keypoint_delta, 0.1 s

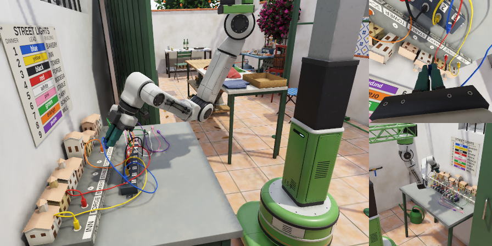R -274 356 714, -53 83 -17, 70 32 -64, 11. Base. Camera 562, -1 38 92, 100 3 0

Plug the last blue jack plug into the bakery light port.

R457533494510504482492491491 B500500500
